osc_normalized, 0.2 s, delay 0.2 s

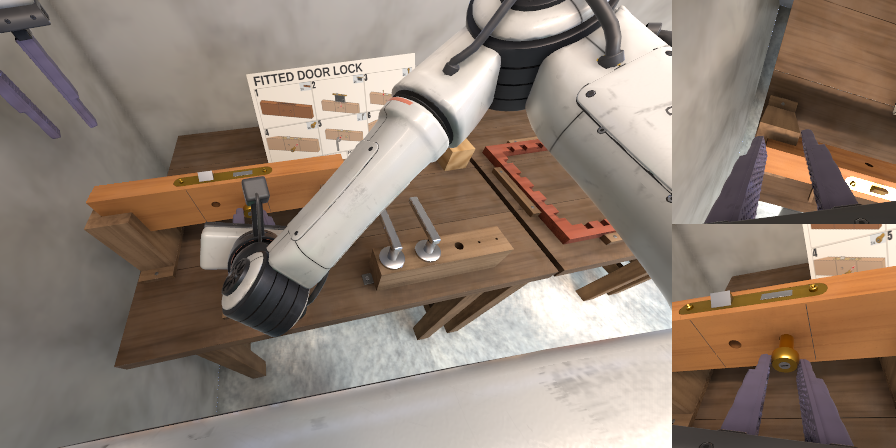R 452 92 157, 82 22 -53, 3 -94 -34, 29. L 571 337 298, 0 0 -100, 46 -89 0, 38. Base. Head -10 53. Camera 143 -12 519, 59 -10 -80, -17 -99 0

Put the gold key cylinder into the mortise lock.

[0.085, 0.007, 0.006, 0.000, 0.000, 0.000, 0.99, 0.000, 0.000, 0.000, 0.000, 0.000, 0.000, 0.40, 0.000, 0.000, 0.000, 0.000, 0.000]
